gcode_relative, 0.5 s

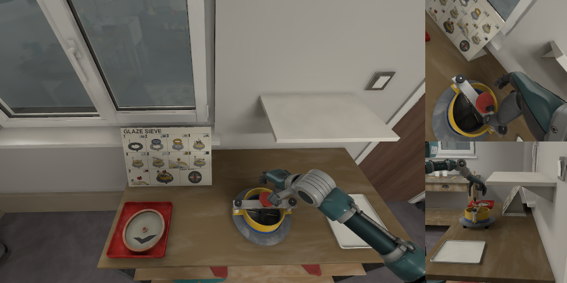R 461 -230 218, 1 0 -100, 96 29 1, 76, tips 16 2 125, 23 93 126, 6 92 126, -10 41 61, -21 40 56. Base. Camera 133 -9 819, 71 -3 -71, -4 -100 0

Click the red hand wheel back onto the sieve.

G91 G1 X0.0 Y-0.3 Z41.6 A0.0 B0.0 C0.0 S74.9
M100 (thumb) -0.6 1.1 0.1
M100 (ring) 0.1 0.2 2.3
M100 (little) -0.5 0.1 1.4
